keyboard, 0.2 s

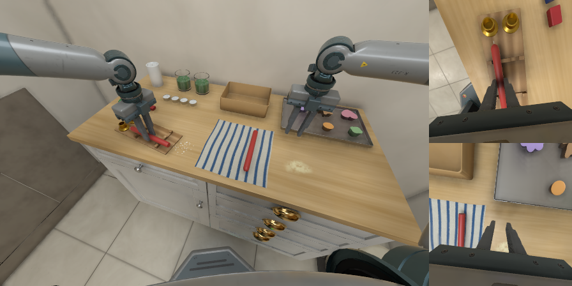R 292 405 413, 0 100 0, 94 0 -33, 31. L -256 440 425, 0 100 -1, 48 1 88, 19. Base. Head -6 49. Camera 608, 0 75 66, 100 0 0

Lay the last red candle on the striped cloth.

L> d6 r30 s1 x19
